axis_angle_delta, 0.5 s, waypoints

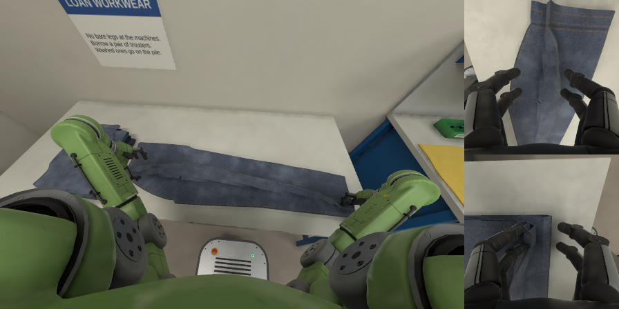R 305 -454 26, 0 0 -100, -100 0 0, 50, tips 19 -34 147, 18 33 147, -18 33 147, -18 -33 147. L 379 411 129, 19 0 -98, 98 1 19, 65, tips 19 41 147, 18 -41 147, -18 -41 146, -18 41 147. Base. Camera 103 6 667, 56 5 -82, 9 -100 0

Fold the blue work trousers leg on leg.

right position: -4.1 0.0 0.2; rotation: 0.29 0.96 0.01 0.2; gripper: 5.0; thumb: 0.0 0.0 0.0; index: 0.0 0.1 0.0; middle: 0.0 0.0 0.0; ring: 0.0 0.0 0.0
left position: 0.0 0.0 0.0; gripper: 6.6; index: 0.0 0.0 0.0; middle: 0.0 0.0 0.0; ring: 0.0 0.0 0.0
base: 0.0 0.0 0.0
